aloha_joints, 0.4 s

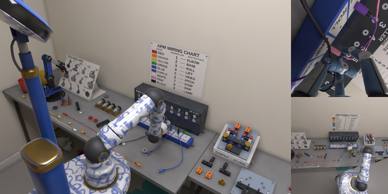R joints 15 59 11 115 -27 -62 -7, 659 53 876, 89 32 -32, 29 12 95, 24, tips 0 29 102, 14 8 146, -14 8 147. Torso joints 569. Base. Camera -380 -597 1841, 67 52 -53, 62 -79 1
[0.257, 1.036, 0.197, 2.015, -0.469, -1.082, -0.129, 0.17, 0.000, 0.029, 0.102, 0.014, 0.008, 0.146, -0.014, 0.008, 0.147, 0.569, 0.000, 0.000, 0.000]

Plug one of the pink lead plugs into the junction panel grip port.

[0.252, 1.037, 0.199, 2.010, -0.463, -1.077, -0.130, 0.17, 0.000, 0.028, 0.102, 0.014, 0.008, 0.146, -0.014, 0.008, 0.146, 0.569, 0.000, 0.000, 0.000]
